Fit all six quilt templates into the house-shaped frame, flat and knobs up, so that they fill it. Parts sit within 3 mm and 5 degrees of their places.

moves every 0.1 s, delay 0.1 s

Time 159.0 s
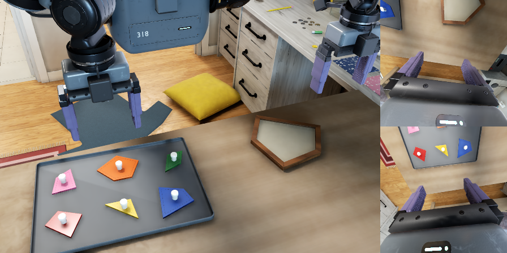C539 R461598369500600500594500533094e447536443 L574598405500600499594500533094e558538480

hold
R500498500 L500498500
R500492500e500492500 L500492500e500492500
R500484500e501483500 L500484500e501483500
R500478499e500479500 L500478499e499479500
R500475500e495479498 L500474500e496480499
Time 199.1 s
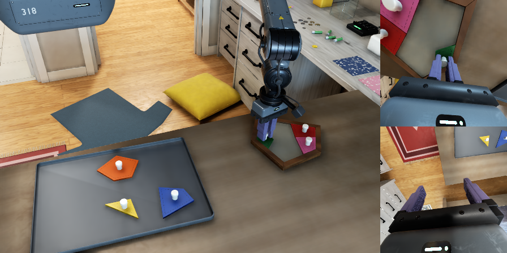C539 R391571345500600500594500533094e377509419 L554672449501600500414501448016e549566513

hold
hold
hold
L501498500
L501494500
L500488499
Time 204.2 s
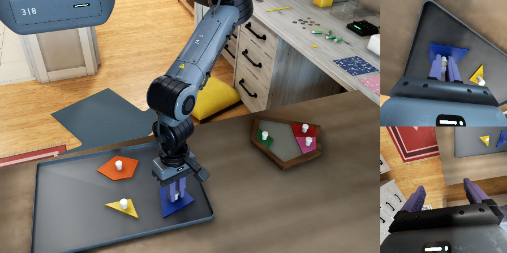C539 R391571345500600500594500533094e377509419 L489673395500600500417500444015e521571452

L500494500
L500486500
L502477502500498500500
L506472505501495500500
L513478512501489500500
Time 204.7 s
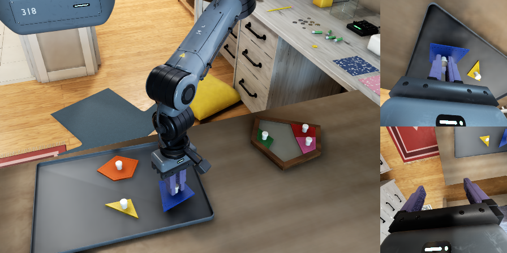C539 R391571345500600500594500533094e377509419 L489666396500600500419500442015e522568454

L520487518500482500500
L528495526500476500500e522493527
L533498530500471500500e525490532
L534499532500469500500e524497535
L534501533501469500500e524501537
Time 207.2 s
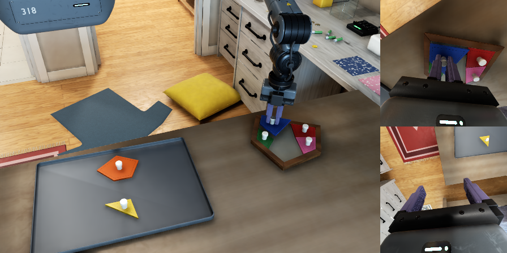C539 R391571345500600500594500533094e377509419 L562668463500600500596500472015e548568528

hold
hold
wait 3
L500501500
hold
L500502500
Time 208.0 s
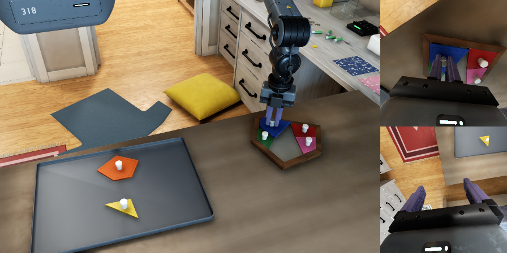C539 R391571345500600500594500533094e377509419 L562670463500600500596500471015e548569528

L500503500
L500504500
L500503500
L499502500
L498501501
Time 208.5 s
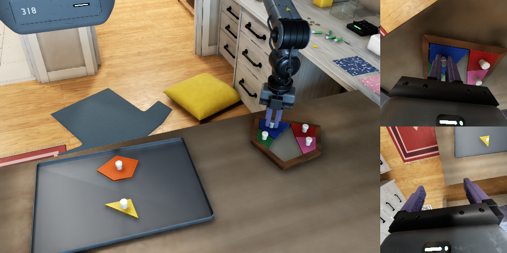C539 R391571345500600500594500533094e377509419 L561671463500600500596500471015e548569527

L498501502
hold
hold
hold
L499500500500500500517
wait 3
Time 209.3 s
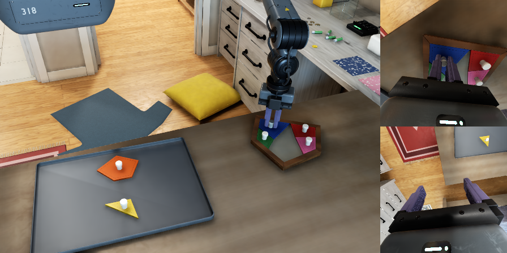C539 R391571345500600500594500533094e377509419 L561671463501600500596499471015e548569528

hold
L500500500
hold
hold
L500497500
L500493500
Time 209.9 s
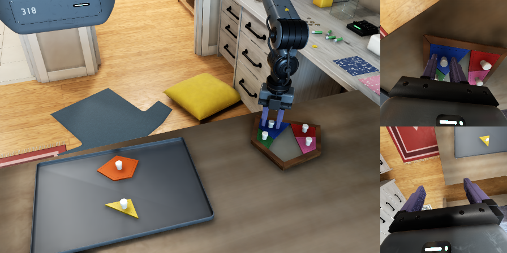C539 R391571345500600500594500533094e377509419 L561671463500600500596500471032e548569528

L500487500
L498481499
L490481496
L479488492
L467495487
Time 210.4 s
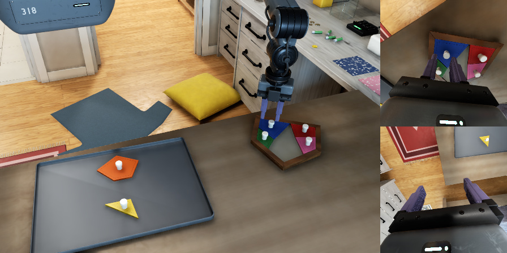C539 R391571345500600500594500533094e377509419 L558663462501600500596499471032e548568530

L457499483
L451500480e503498477
Re499500500 L448500480e503497471
L449500480500499501500
L449500480
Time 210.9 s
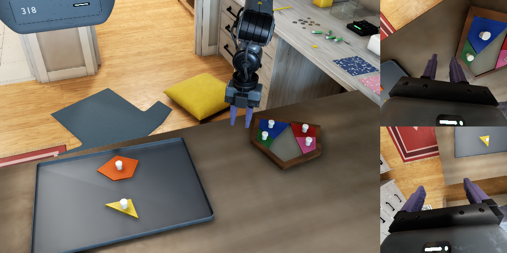C539 R391571345500600500594500533094e377509419 L532662452501600500596499472032e549567520

L449500480
L448500480
L448500481e492499452
L449500479e488498449
L449500479e484494447
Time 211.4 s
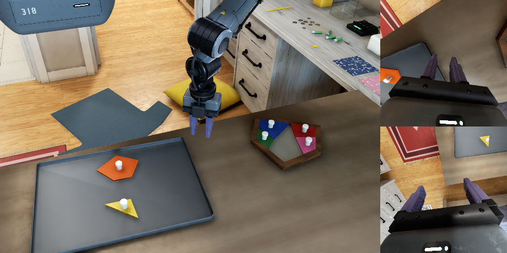C539 R391571345500600500594500533094e377509419 L503662441500600500596500472032e547568497

L449500481e479494446
L449499480e475492449
L449500480e469493449
L449500480e466496452
L448500480e465501456
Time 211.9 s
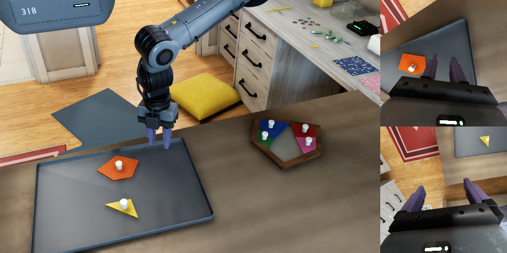C539 R391571345500600500594500533094e377509419 L472662429500600500596500472032e530564462

L451500481e463504462
L456501483e465504468
L466503487
L479507492
L490509496
